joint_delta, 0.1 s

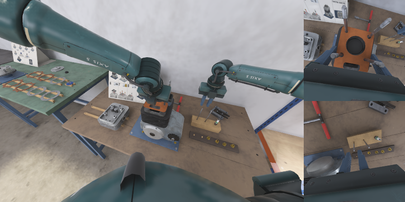R joints 93 62 -100 94 -90 83 59, 476 -357 185, 0 -1 -100, -45 -89 1, 20. L joints 127 3 -119 107 -92 48 78, 439 -77 278, 45 -22 -86, -46 -89 -1, 100. Torso joints 349. Base. Head -7 43. Camera 112 -11 582, 73 -9 -68, -13 -99 0

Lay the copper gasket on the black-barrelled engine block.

L494503499499499496499493 B500500500 E501500
